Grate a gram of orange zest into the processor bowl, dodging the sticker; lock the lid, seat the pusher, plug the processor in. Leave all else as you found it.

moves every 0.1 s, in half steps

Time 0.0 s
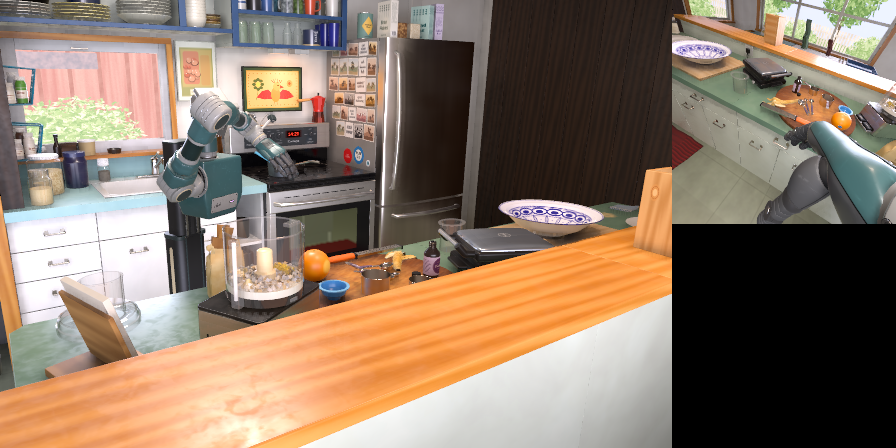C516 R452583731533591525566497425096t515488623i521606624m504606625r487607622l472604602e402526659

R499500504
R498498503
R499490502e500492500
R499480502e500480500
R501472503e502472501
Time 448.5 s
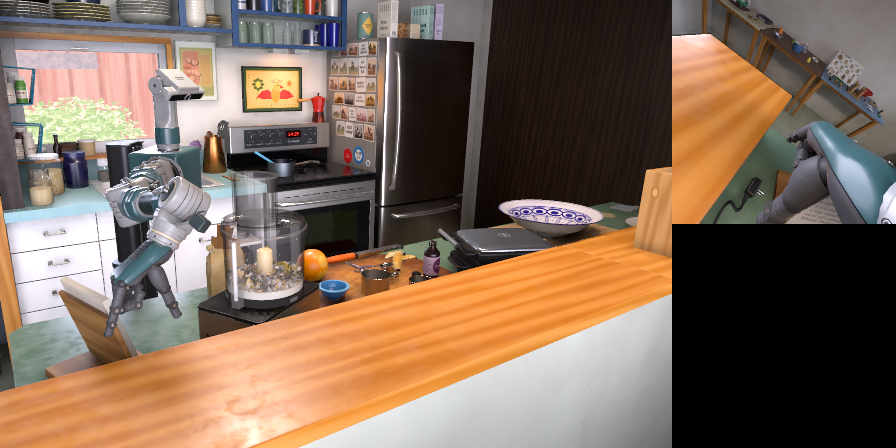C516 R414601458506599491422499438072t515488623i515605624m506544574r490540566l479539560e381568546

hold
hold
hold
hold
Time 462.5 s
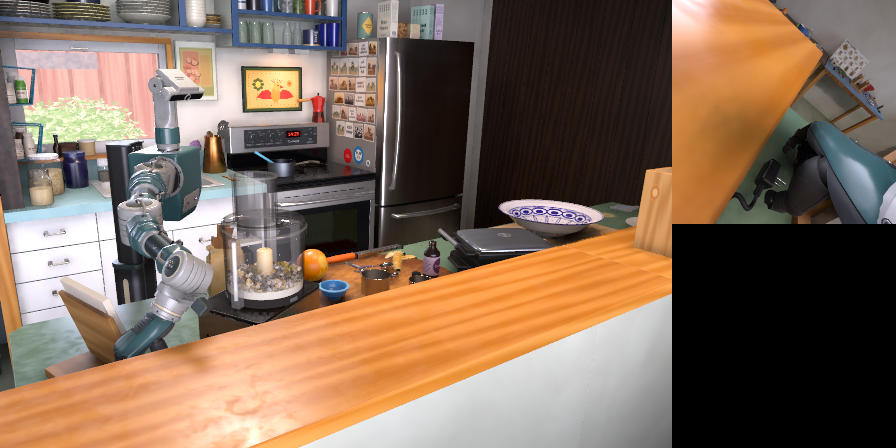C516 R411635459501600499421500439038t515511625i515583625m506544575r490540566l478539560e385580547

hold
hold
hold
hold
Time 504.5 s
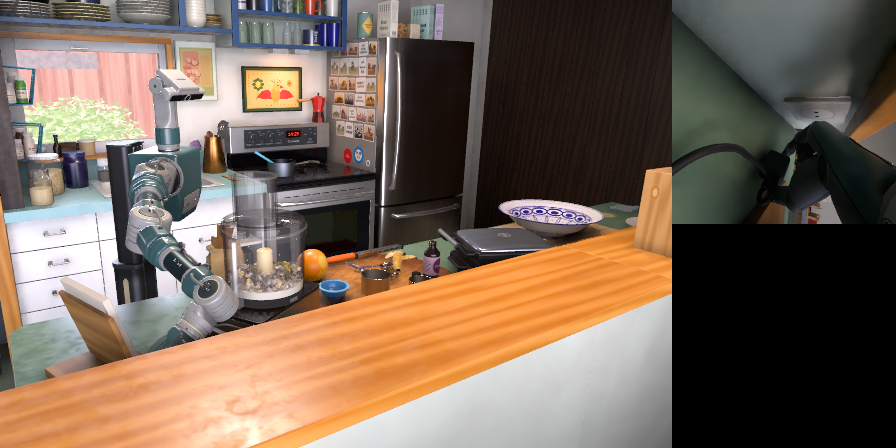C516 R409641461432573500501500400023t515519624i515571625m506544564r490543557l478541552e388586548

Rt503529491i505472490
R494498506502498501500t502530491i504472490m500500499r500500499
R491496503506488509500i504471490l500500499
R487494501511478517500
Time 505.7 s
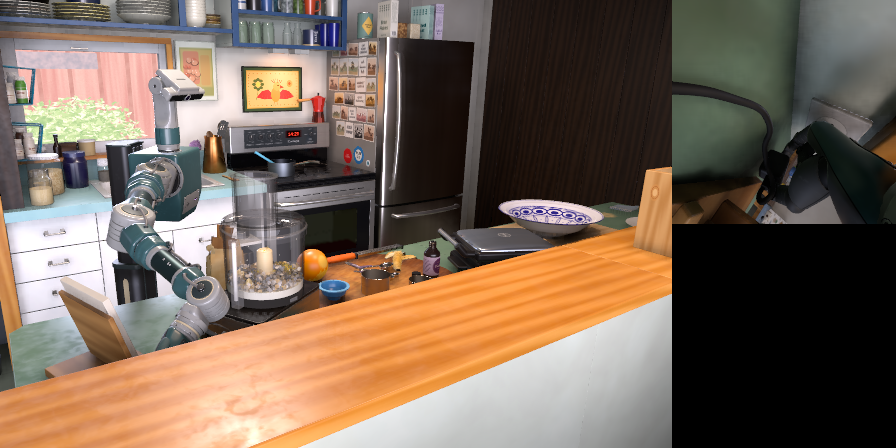C516 R404638459414547478539531413022t516521624i515570625m506545563r490543556l478541551e378583545

R492494502513472521500
R492494502512472522500
R493494503512470522500
R493494503510470521500
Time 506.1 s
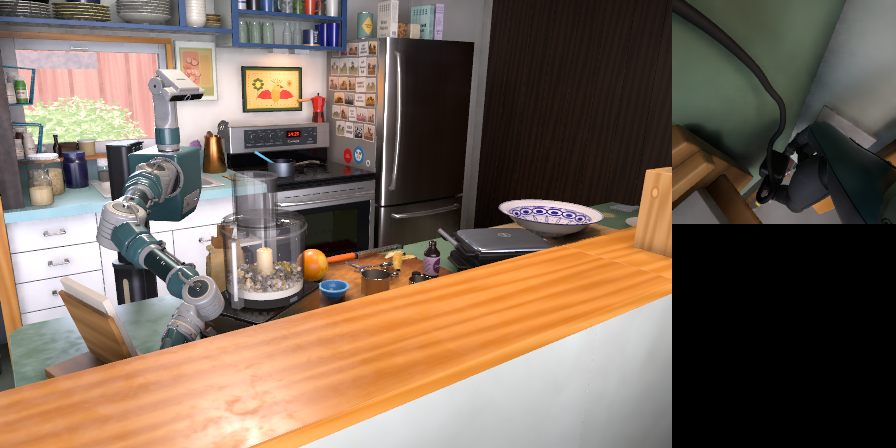C516 R403637458414535463550546427022t516521624i514570625m506545563r490543556l478542551e373582544

R495494504510470521500
R497494505510470521500
R498494503510470521500
R498494503510472521500
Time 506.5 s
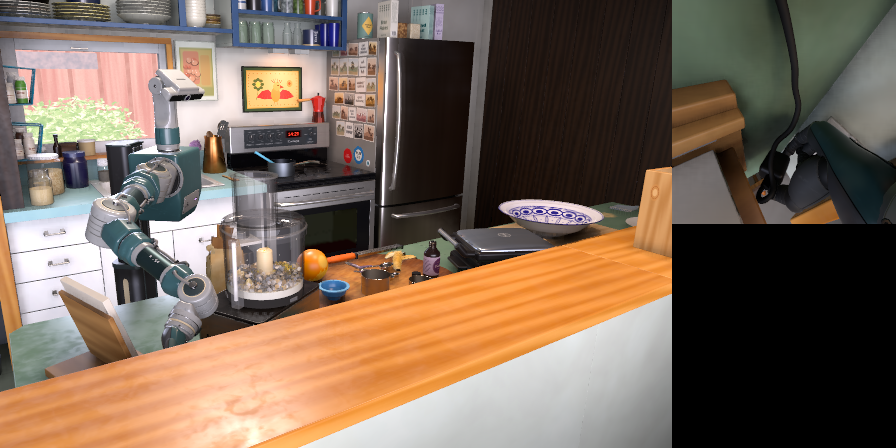C516 R403636457420525446557560443022t516521624i514570625m506545563r490543556l478542550e368580544

R498494503509472523500
R498496503509470523500
R499496504509470523500
R501494503509470523500
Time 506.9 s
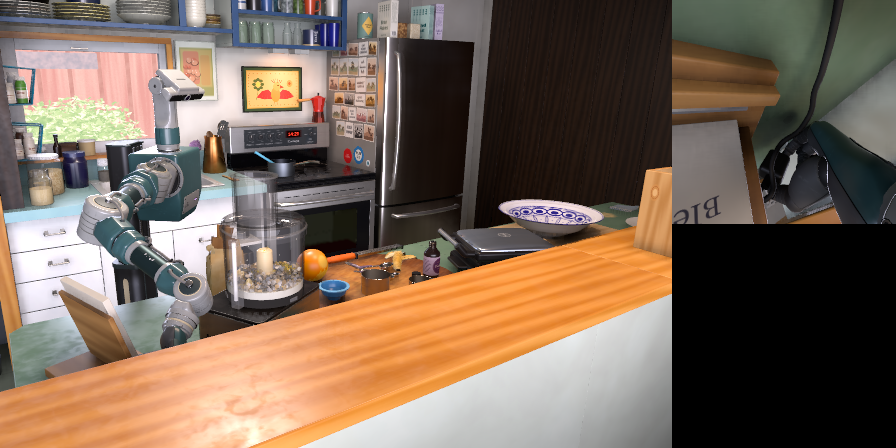C516 R404635456430516431555573461022t516521624i514570625m506545563r490543556l478542550e363579544

R501494503507470522500
R501494503507470522500
R502494504507470522500
R505494503506470523500
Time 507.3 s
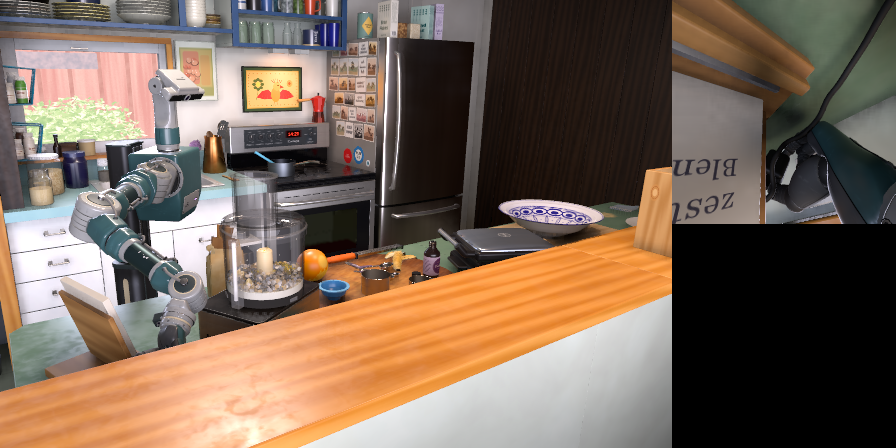C516 R406634456445509417549584477022t516521624i515571625m506545563r490543556l478542550e359577544

R505494503508472524500
R505494503508472524500
R505494503506470523500
R506494502505470525500
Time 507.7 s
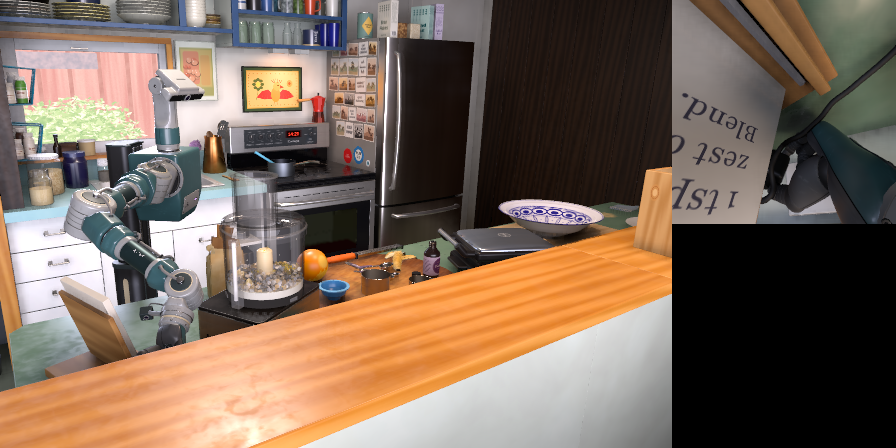C516 R408633456461506408537592490022t516522624i515571625m506545563r490543556l478542550e356576544

R508494503505472525500
R509494501505472525500
R509494501505470525500
R509494501505472525500
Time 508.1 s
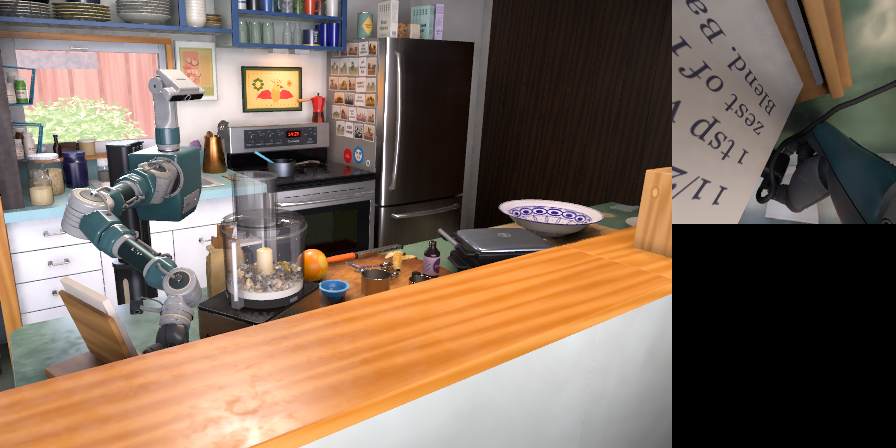C516 R411633455480504402520598500021t516522624i515571625m506545563r490543556l478542550e355575544

R509492501504472527500
R510492499504472527500
R508492498506472528500
R507492497504474527500
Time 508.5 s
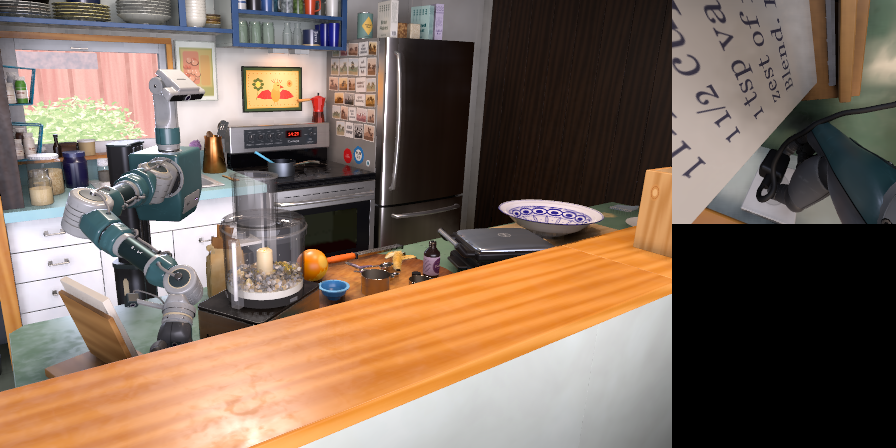C516 R416632456502506400497600506021t516522624i514571625m506545563r490543556l478542550e355575544

R501494498501482517500
hold
hold
hold
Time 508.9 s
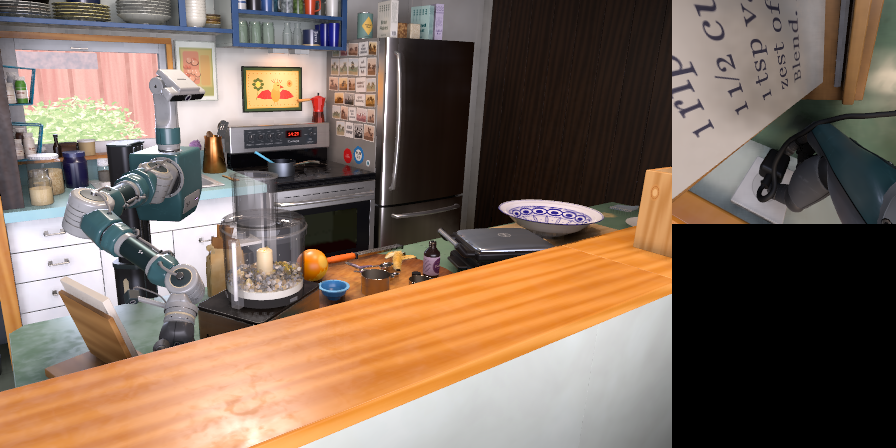C516 R418632456508507401490599506021t517522624i514571625m506545563r490543556l478542550e355575544

hold
hold
R491494496502496501500
hold
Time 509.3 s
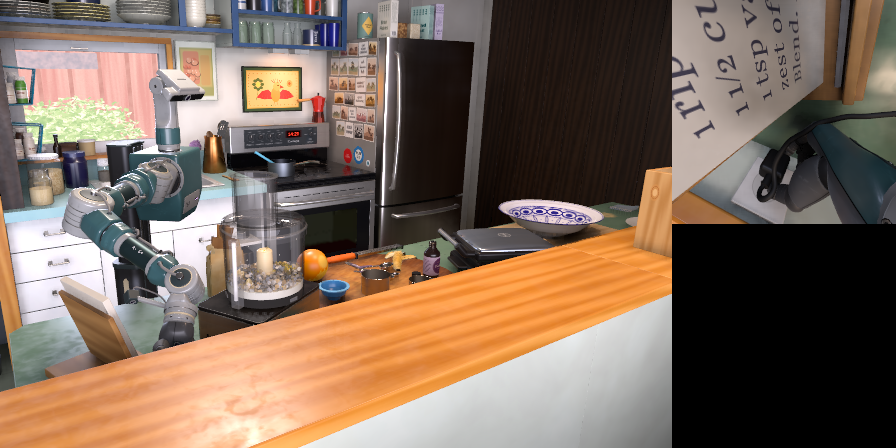C516 R418632456508507401490599507021t517522624i514571625m506545563r490543556l478542550e355575544

hold
hold
hold
hold
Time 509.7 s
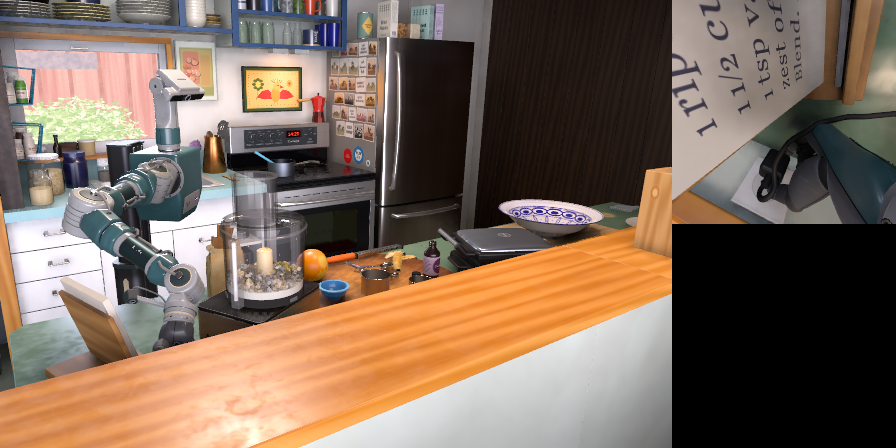C516 R418632456508507401490599507021t517522624i514571625m506545563r490543556l478542550e355575544

hold
hold
hold
hold
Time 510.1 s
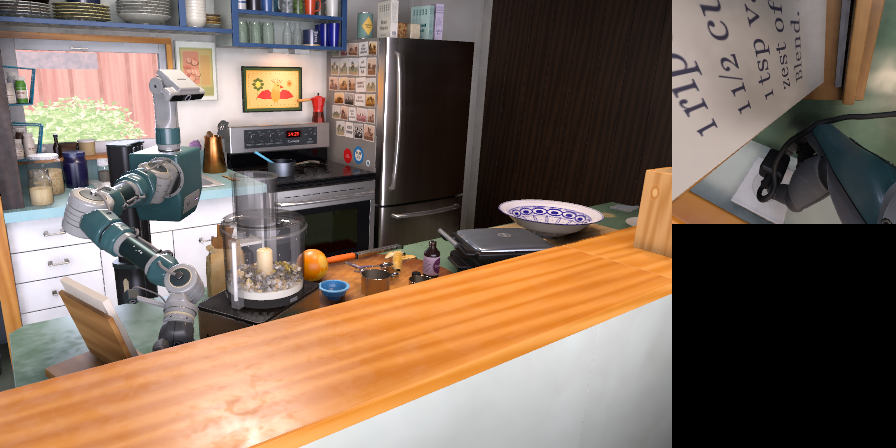C516 R418632456508507401490599507021t517522624i514571625m506545563r490543556l478542550e355575544

hold
hold
hold
hold
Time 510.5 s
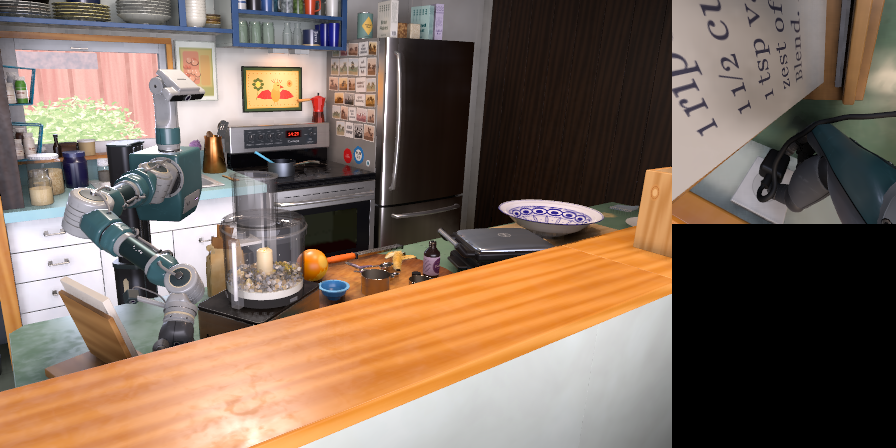C516 R418632456508507401490599507021t517522624i514571625m506545563r490543556l478542550e355575544

hold
hold
hold
hold
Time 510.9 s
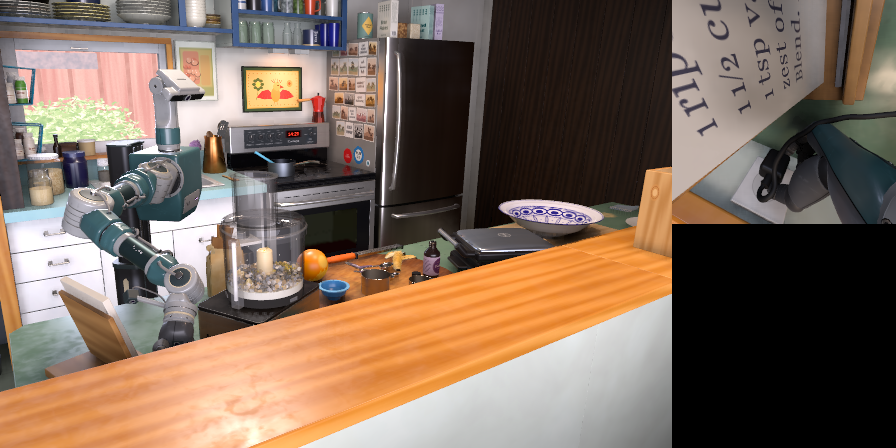C516 R418632456508507401490599507021t517522624i514571625m506545563r490543556l478542550e355575544

hold
hold
hold
hold
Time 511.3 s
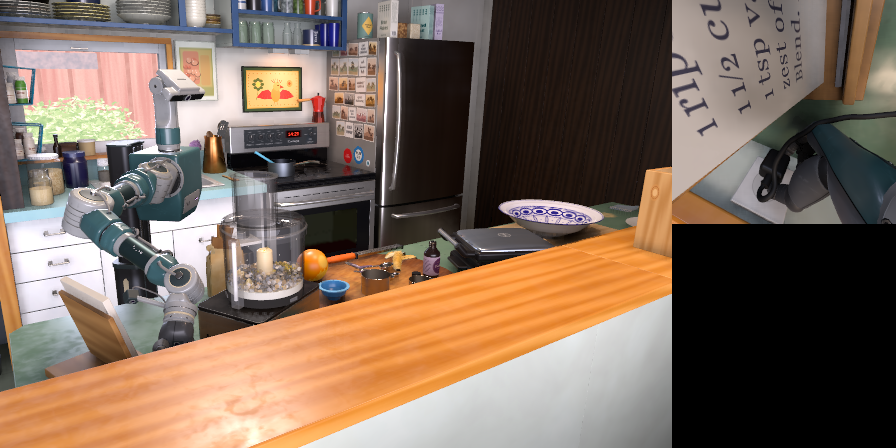C516 R418632456508507401490599507021t517522624i514571625m506545563r490543556l478542550e355575544

hold
hold
hold
hold
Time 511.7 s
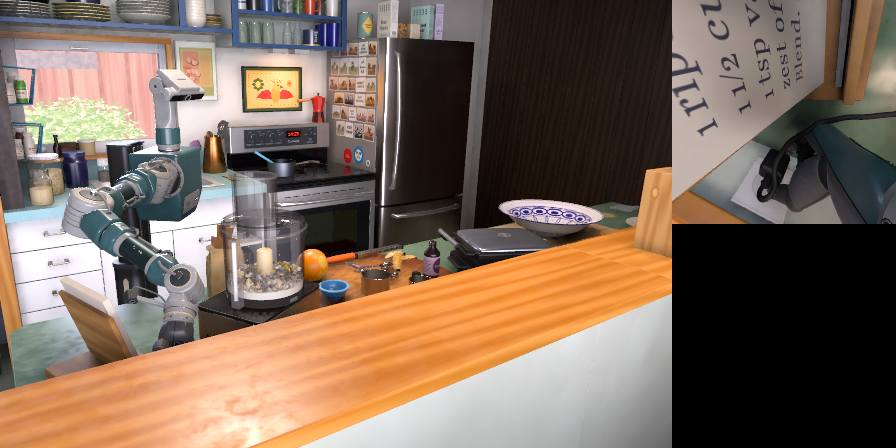C516 R418632456508507401490599507021t517522624i514571625m506545563r490543556l478542550e355575544

hold
hold
hold
hold
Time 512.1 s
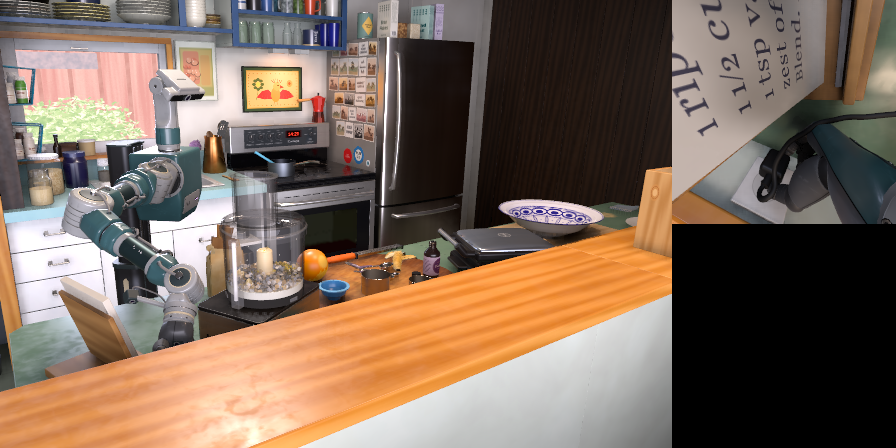C516 R418632456508507401490599507021t517522624i514571625m506545563r490543556l478542550e355575544

hold
hold
hold
hold
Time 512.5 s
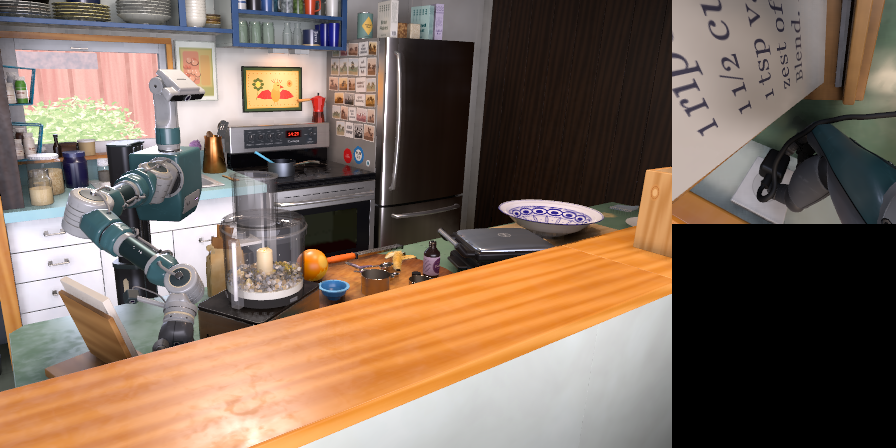C516 R418632456508507401490599507021t517522624i514571625m506545563r490543556l478542550e355575544

hold
hold
hold
hold
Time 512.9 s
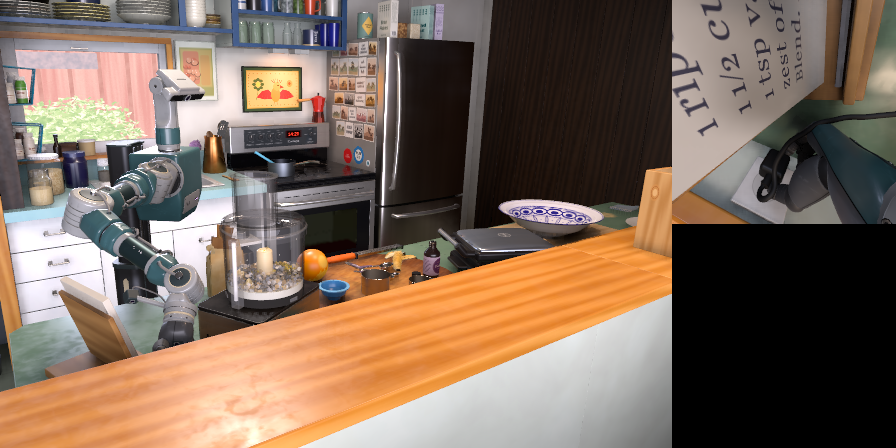C516 R418632456508507401490599507021t517522624i514571625m506545563r490543556l478542550e355575544

hold
hold
hold
hold
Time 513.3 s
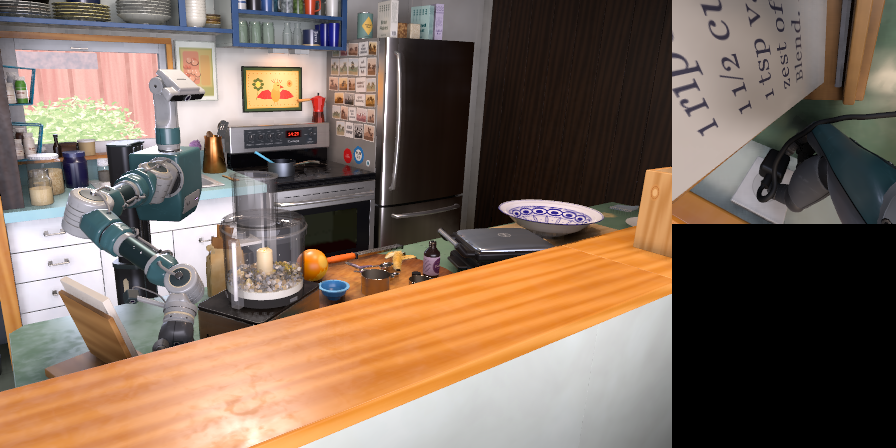C516 R418632456508508401490599507021t517522624i514571625m506545563r490543556l478542550e355575544

hold
hold
hold
hold
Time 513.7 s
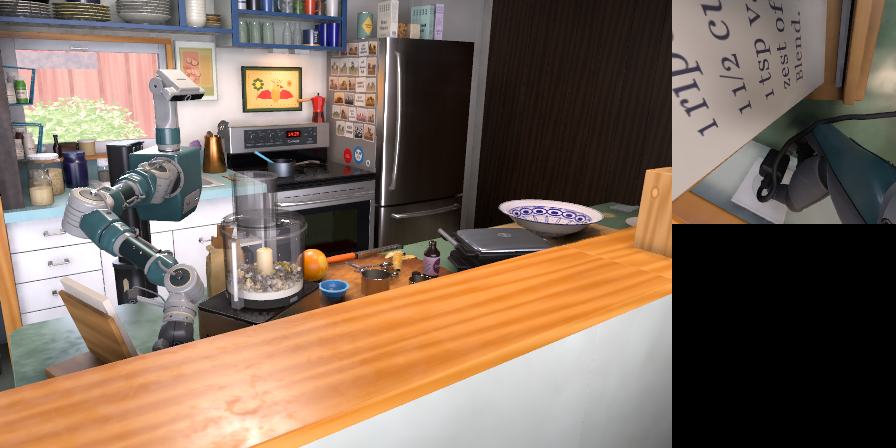C516 R418632456508507401490599507021t517522624i514571625m506545563r490543556l478542550e355575544

hold
hold
hold
hold
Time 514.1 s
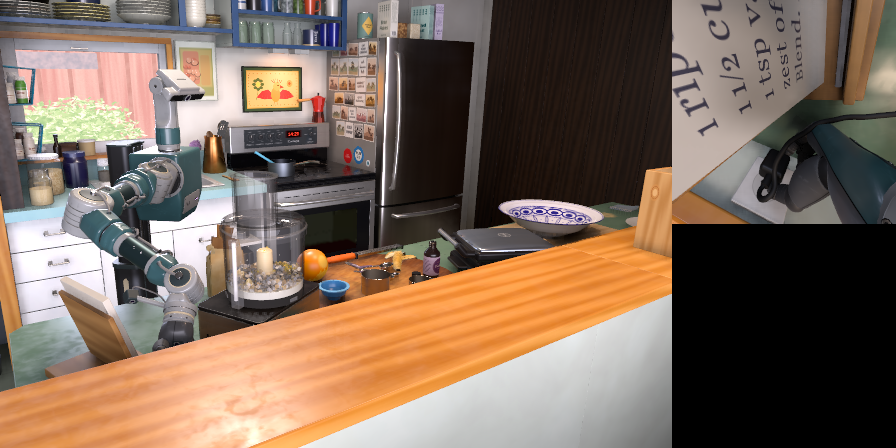C516 R418632456508507401490599507021t517522624i514571625m506545563r490543556l478542550e355575544

hold
hold
hold
hold
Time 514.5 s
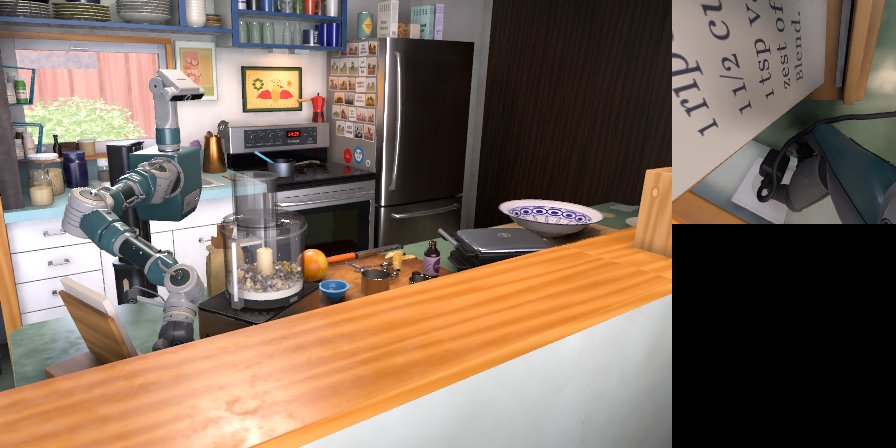C516 R418632456508507401490599507021t517522624i514571625m506545563r490543556l478542550e355575544

hold
hold
hold
hold
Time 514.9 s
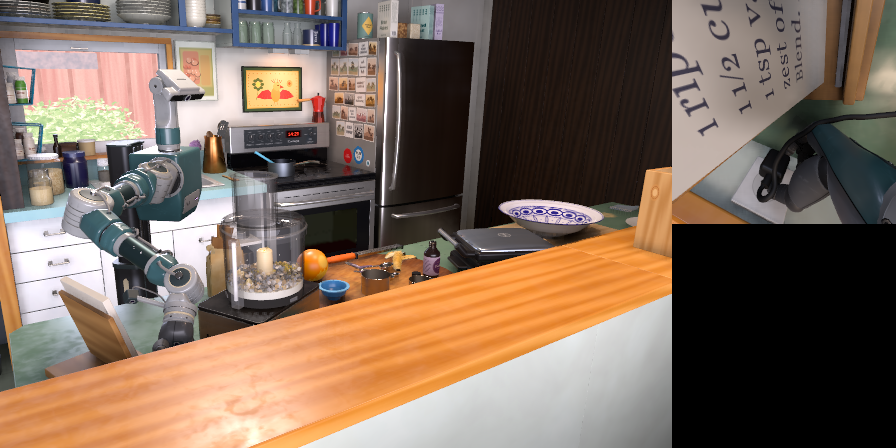C516 R418632456508508401490599507021t517522624i514571625m506545563r490543556l478542550e355575544

hold
hold
hold
hold
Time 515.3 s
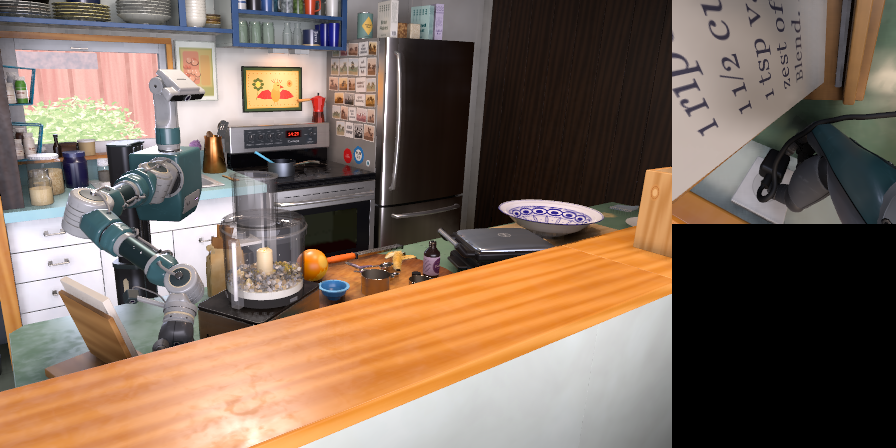C516 R418632456508508401490599507021t517522624i514571625m506545563r490543556l478542550e355575544

hold
hold
hold
hold
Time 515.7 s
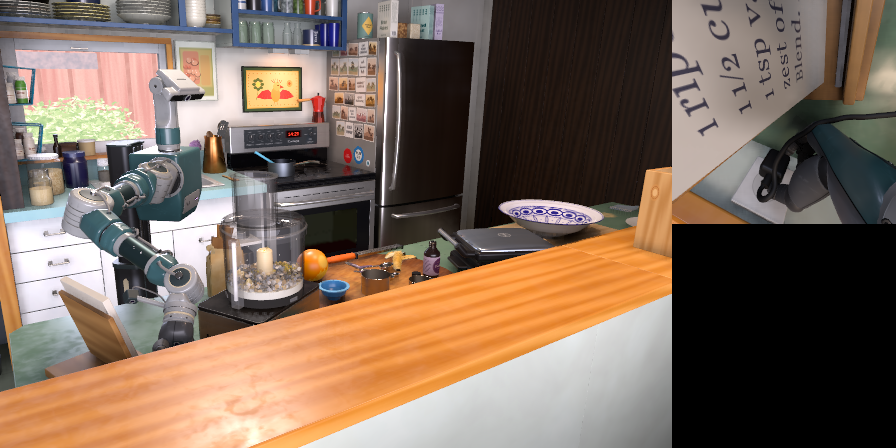C516 R418632456508507401490599507021t517522624i514571625m506545563r490543556l478542550e355575544

hold
hold
hold
hold
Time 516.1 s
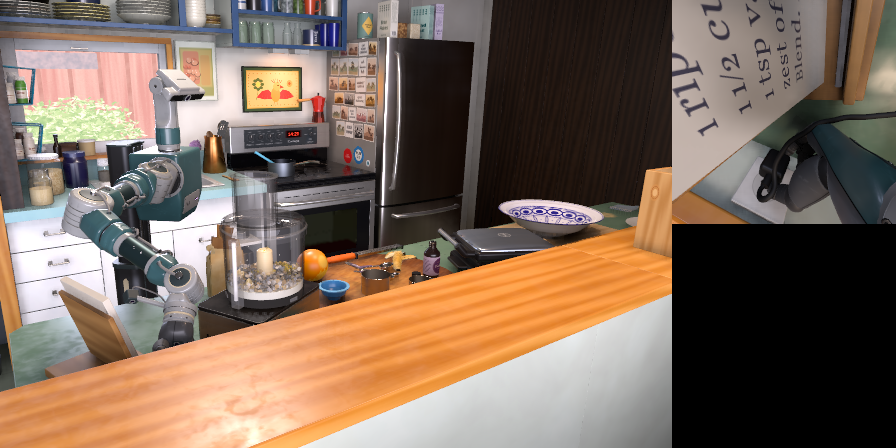C516 R418632456508507401490599507021t517522624i514571625m506545563r490543556l478542550e355575544

hold
hold
hold
hold
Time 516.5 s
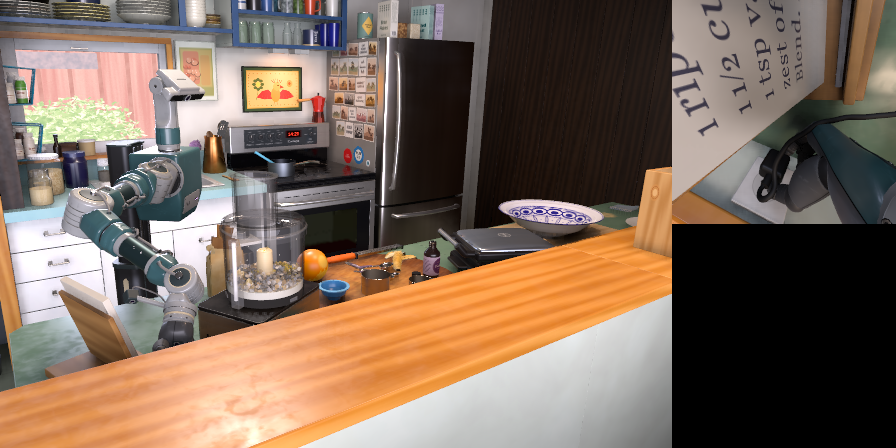C516 R418632456508507401490599507021t517522624i514571625m506545563r490543556l478542550e355575544

hold
hold
hold
hold
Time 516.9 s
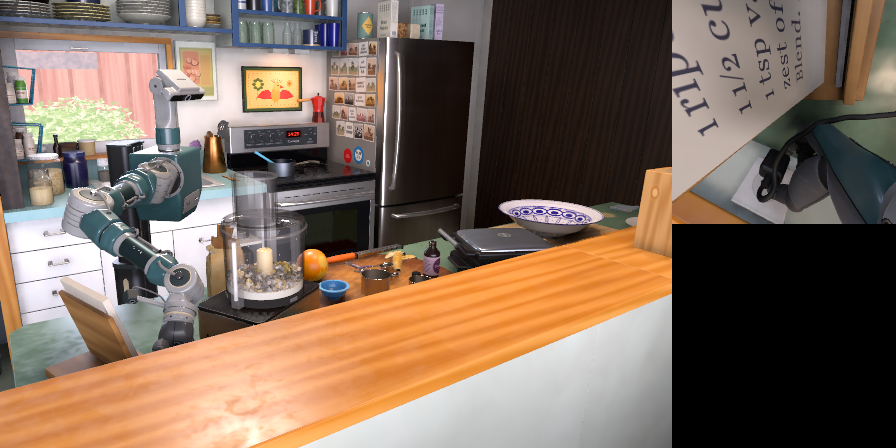C516 R418632456508507401490599507021t517522624i514571625m506545563r490543556l478542550e355575544

R491496496
hold
hold
hold
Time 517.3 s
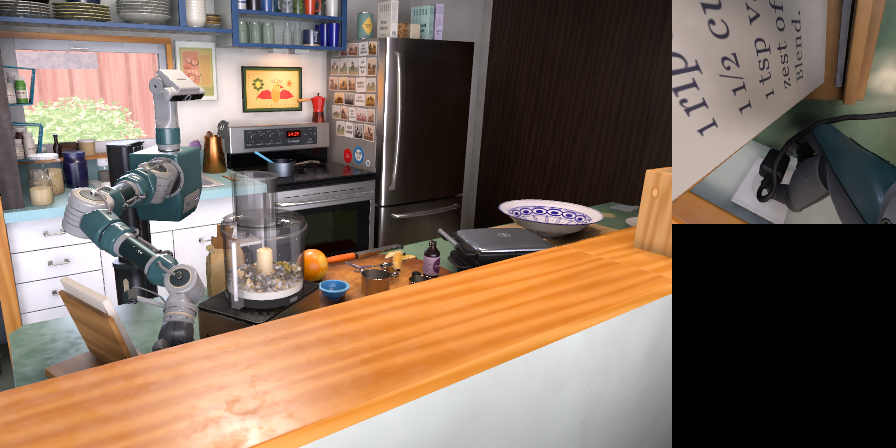C516 R418632456508507401490599507021t517522624i514571625m506545563r490543556l478542550e355575544

hold
hold
hold
hold
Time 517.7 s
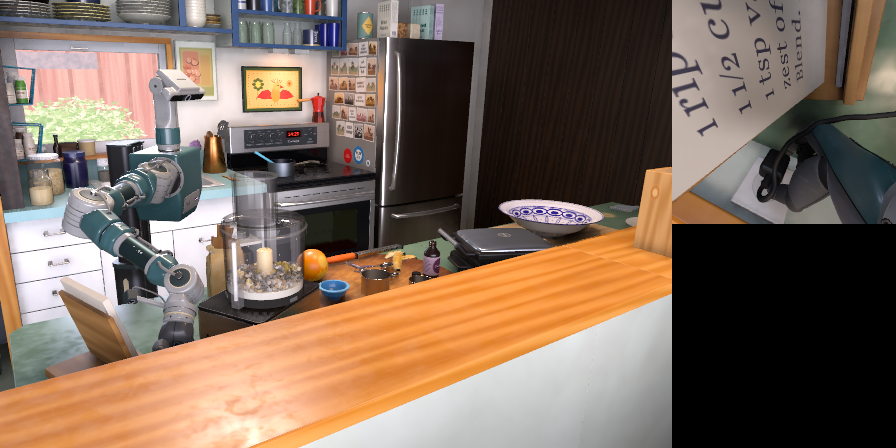C516 R418632456508508401490599507021t517522624i514571625m506545563r490543556l478542550e355575544

hold
hold
hold
hold
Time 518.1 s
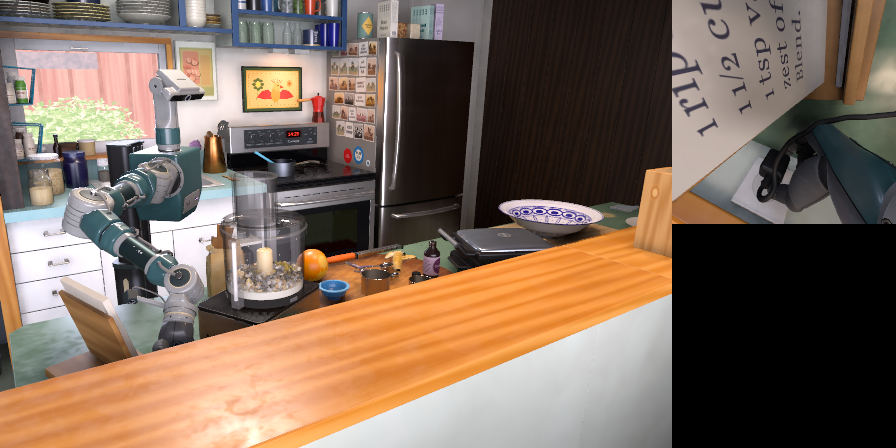C516 R418632456508508401490599507021t517522624i514571625m506545563r490543556l478542550e355575544

hold
hold
hold
hold
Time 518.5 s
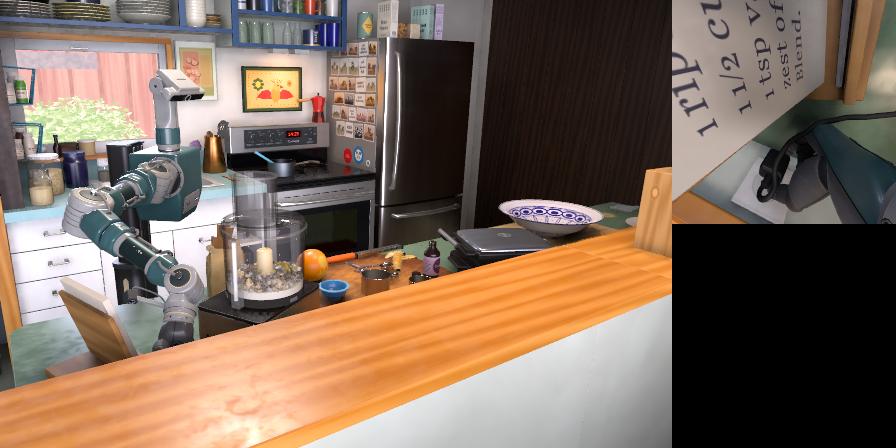C516 R418632456508508401490599507021t517522624i514571625m506545563r490543556l478542550e355575544

hold
hold
hold
hold
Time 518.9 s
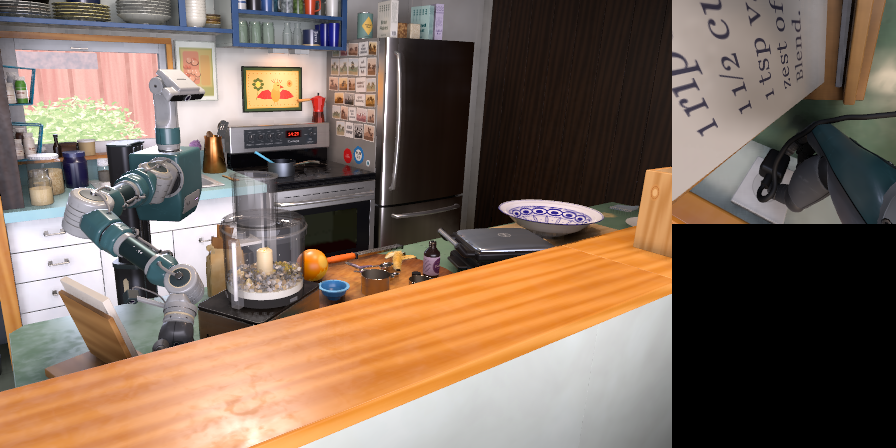C516 R418632456508508401490599507021t517522624i514571625m506545563r490543556l478542550e355575544

hold
hold
hold
hold
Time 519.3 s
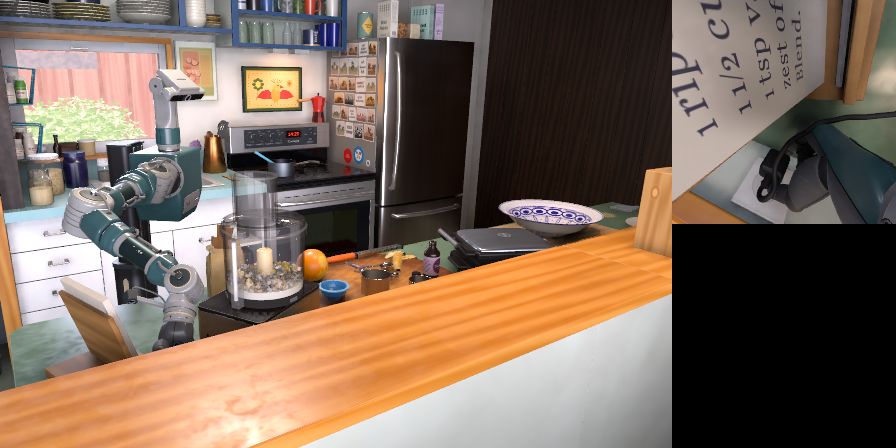C516 R418632456508508401490599507021t517522624i514571625m506545563r490543556l478542550e355575544

hold
hold
hold
hold
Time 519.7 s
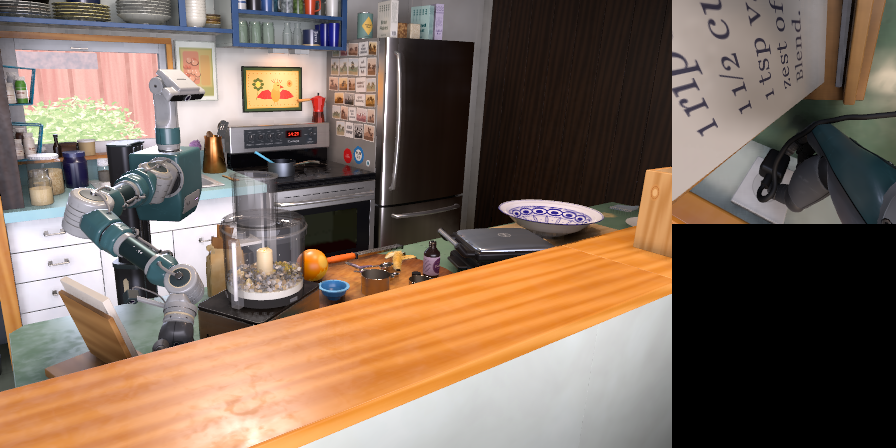C516 R418632456508508401490599507021t517522624i514571625m506545563r490543556l478542550e355575544

hold
hold
hold
hold
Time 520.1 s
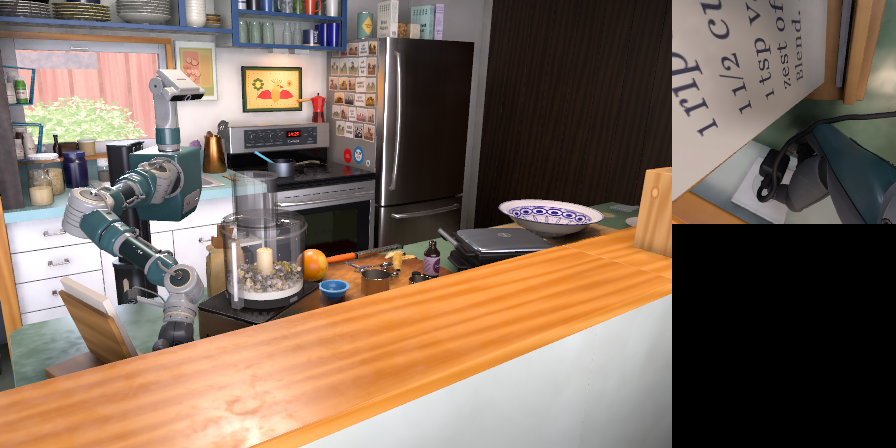C516 R418632456508508401490599507021t517522624i514571625m506545563r490543556l478542550e355575544

hold
hold
hold
hold
